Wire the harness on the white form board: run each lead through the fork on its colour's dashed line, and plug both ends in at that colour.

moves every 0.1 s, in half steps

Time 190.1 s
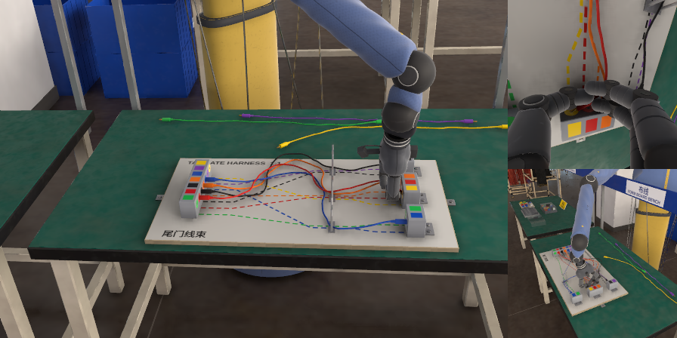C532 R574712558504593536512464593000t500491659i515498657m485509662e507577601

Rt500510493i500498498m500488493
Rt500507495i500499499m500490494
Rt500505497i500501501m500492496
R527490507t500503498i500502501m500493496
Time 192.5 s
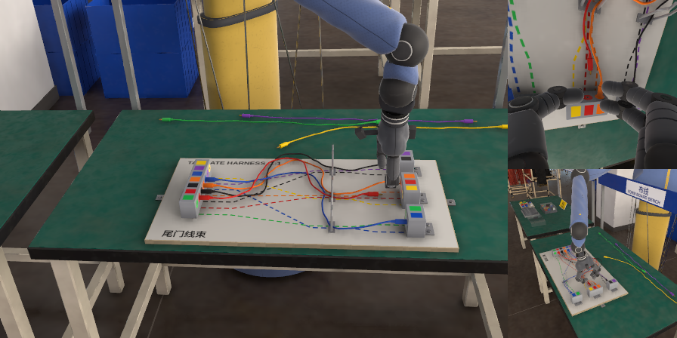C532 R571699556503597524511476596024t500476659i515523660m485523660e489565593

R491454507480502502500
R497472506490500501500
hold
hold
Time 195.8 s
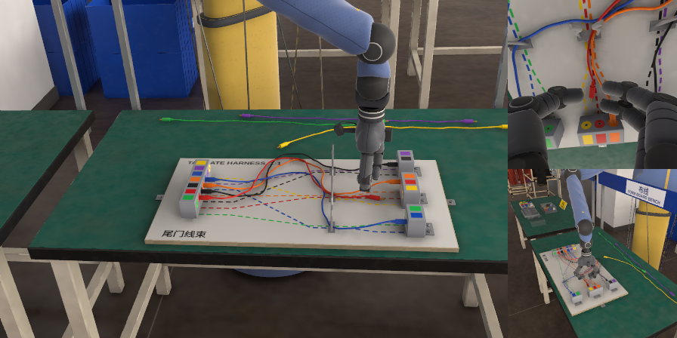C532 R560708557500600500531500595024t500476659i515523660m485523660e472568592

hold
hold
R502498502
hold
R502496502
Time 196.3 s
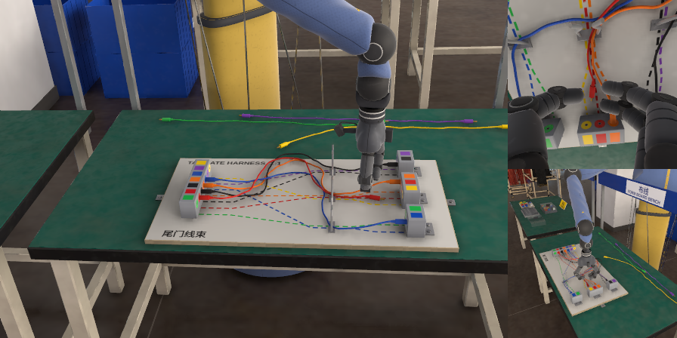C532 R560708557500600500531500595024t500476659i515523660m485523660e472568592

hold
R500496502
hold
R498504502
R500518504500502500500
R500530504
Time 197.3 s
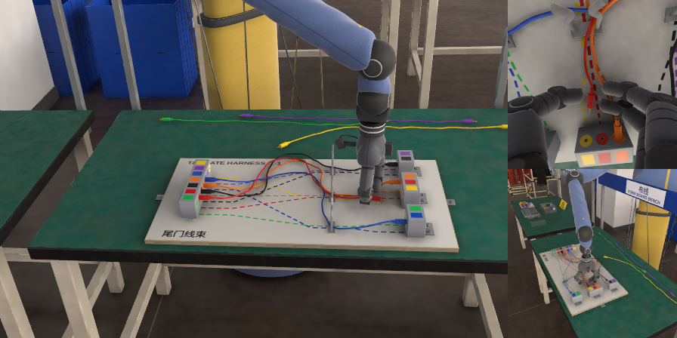C532 R561717557500600500533500594024t500476659i515523660m485522660e475574594

R499516504
R498510502
Rm500501501
Rm500501502
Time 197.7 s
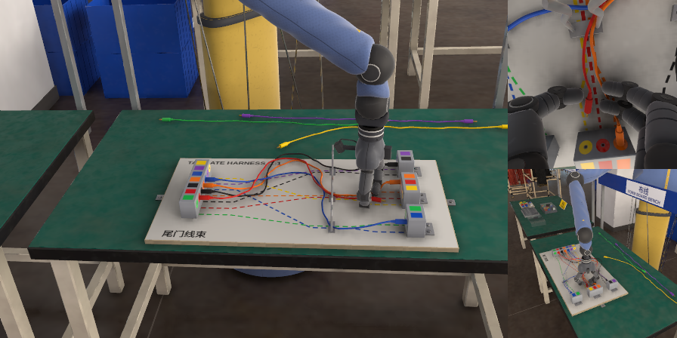C532 R561719557500600500533499594024t500476659i515523660m485522659e475575594

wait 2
R500494502m500501502
R500484502
R500482500498506500500
R501484496498512500500
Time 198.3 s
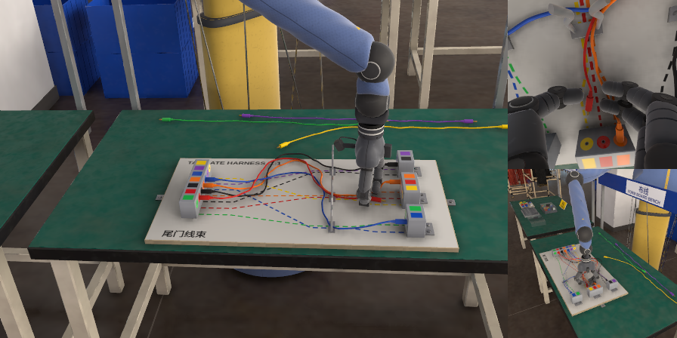C532 R560718557500600500535500594024t500476659i515523660m485523661e474574594

R501494496500510500500
R502506500500506500500
R502512502
R500512502m500500499
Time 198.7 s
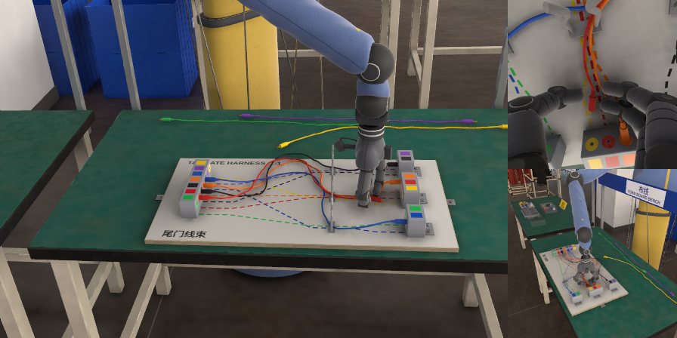C532 R561719556501600500540500592025t500476659i515523660m485523661e475576594

R500508502
hold
R498504502m500499500
hold
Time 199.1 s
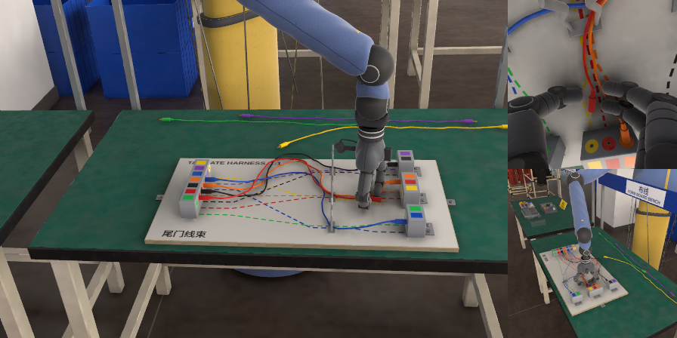C532 R561719556501600500540499592025t500476659i515523660m485524660e475576594

Rt500503500i500496500m500497501
R498496502t500505500i500495500m500496501
R497492504i500495500
R497494504t500504500i500495500m500495500
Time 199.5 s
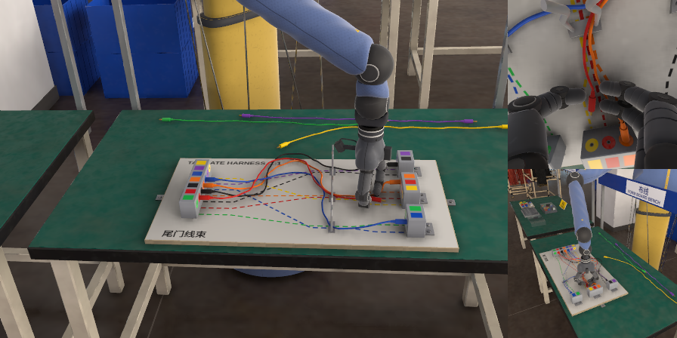C532 R560719556501600500540499592018t500480659i515519660m485522660e474576594

Rt500503500i500495500m500495500
Rt500503500i500495500m500495500
Rt500503500i500495500m500495500
Rt500503500i500495500m500495500
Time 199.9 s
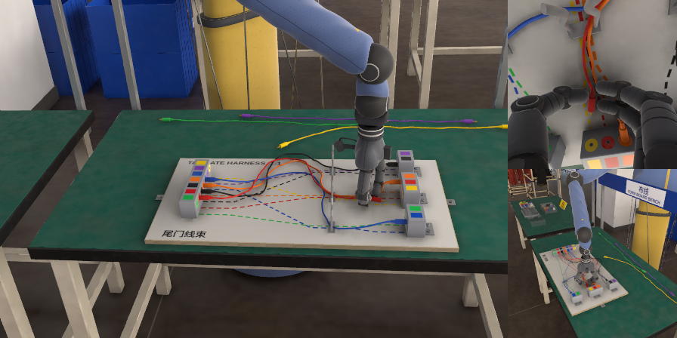C532 R560719556501600500540500592010t500483659i515513660m485518661e474576594

Rt500503500i500495500m500494500
Rt500504500i500495500m500499500
Rt500504500i500495500m500500499
Rt500504500i500495500
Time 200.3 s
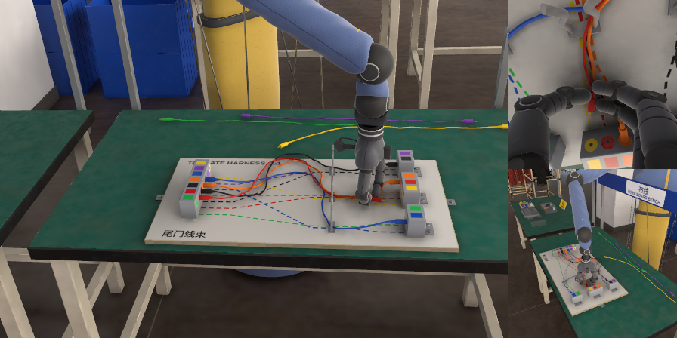C532 R560719556501600500540500592002t500487659i515508660m485517661e474576594

Rt500504500i500495500
Rt500504500
Rt500501500
Rt500502498i500497498m500497499
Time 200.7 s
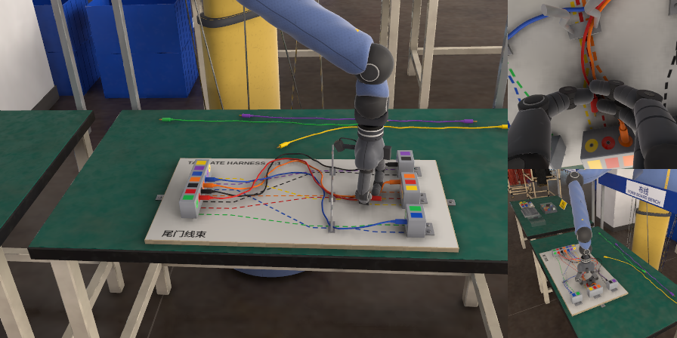C532 R560719556501600500540500592000t500490660i515505661m485518660e474576594

Rt500507495i500493495m500493497
Rt500511492i500490493m500490495
Rt500512492i500489493m500489495
R500494502
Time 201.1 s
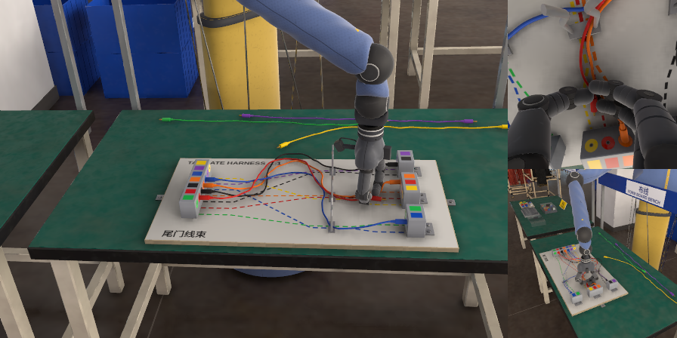C532 R560719556501600500540500592000t500490659i515504660m485517660e474576594

R500488502i500490494e512494499
R500482502
R500478502
R500476502i500490494
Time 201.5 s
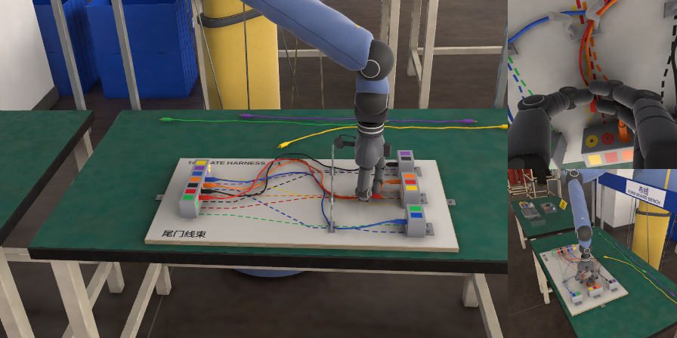C532 R560716556500600500540500592000t500490659i515504660m485516660e474573593

R500474502
R500482502
hold
R500496504
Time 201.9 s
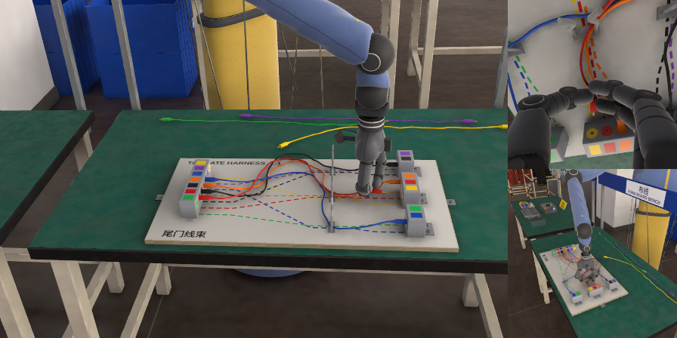C532 R560713556500600500540500592000t500490659i515503660m485516660e473572593

hold
hold
R500488502
R500480502502498500500
R504482503508496497500
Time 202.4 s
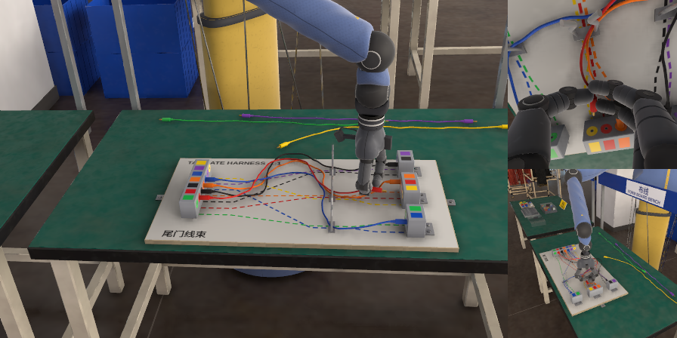C532 R560712556500600500540500592000t500490659i515503660m485516660e472571593

R508488503515492494500
R510496503523488491500
R512504502527486489500
R512508502527484489500
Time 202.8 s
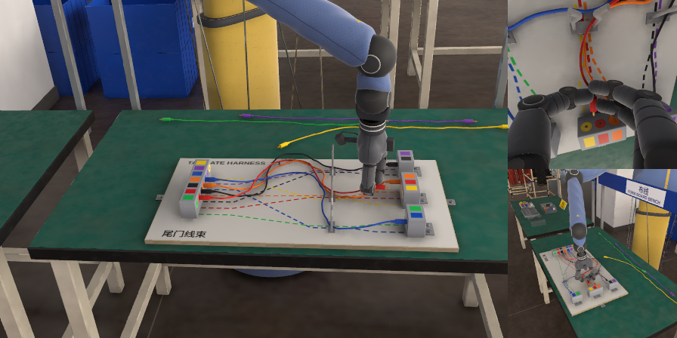C532 R562711556506598516531482593000t500490659i515503660m485516660e476572593

R513506504527484489500
R511504505521488491500
R507502505515492494500
R502498504507496495500
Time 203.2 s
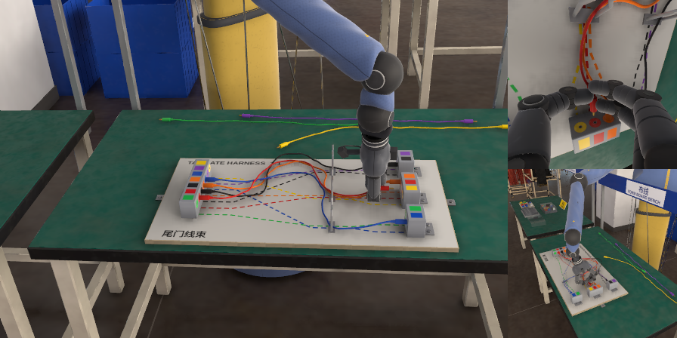C532 R565713557511594533521465591000t500490659i515503660m485516660e486576596

hold
R498496502500500500500
hold
hold
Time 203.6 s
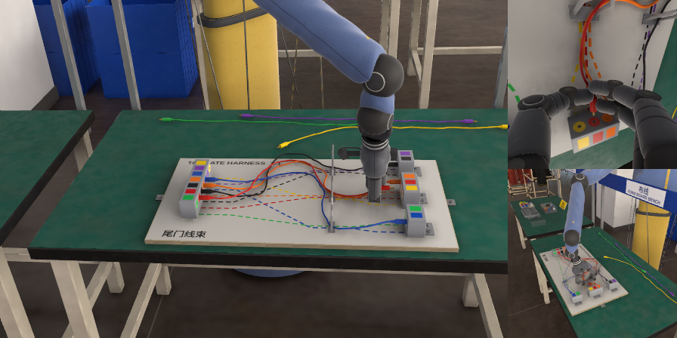C532 R565713557512593534519464591000t500490659i515503660m485516660e487576596

R513498504500500502500
R525498505500502502500t500517488i500486491m500485493
R527498503t500519485i500484489m500484491
R518498502m500484491
